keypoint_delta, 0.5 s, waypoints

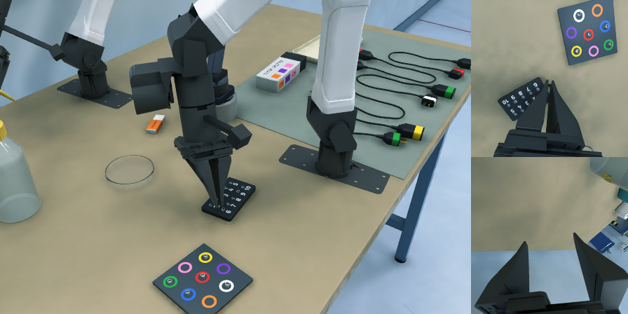R -458 405 764, -30 77 -56, 37 -45 -82, 75. L -28 465 534, 12 94 -33, -93 -1 -37, 6. Camera 517, 0 58 81, 100 0 0

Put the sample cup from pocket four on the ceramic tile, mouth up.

R500500500 L484500397517501504506501507
